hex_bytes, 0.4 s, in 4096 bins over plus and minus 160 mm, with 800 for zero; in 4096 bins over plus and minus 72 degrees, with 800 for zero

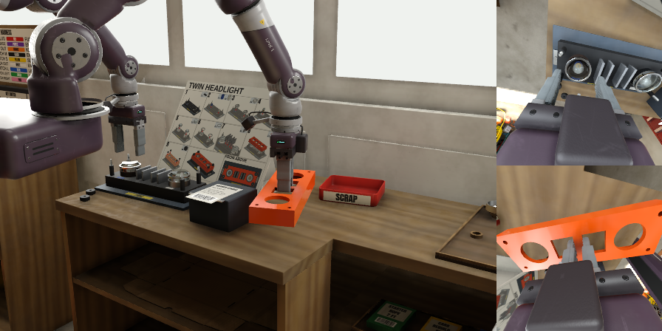R 77 367 1144, 0 100 0, -26 0 -97, 15. L -330 358 1454, 1 100 1, 84 0 -54, 67. Base. Camera 470, 0 27 96, 100 1 0

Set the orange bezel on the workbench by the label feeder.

845828A448037FB84CFFA8007FB800800800800483800800800
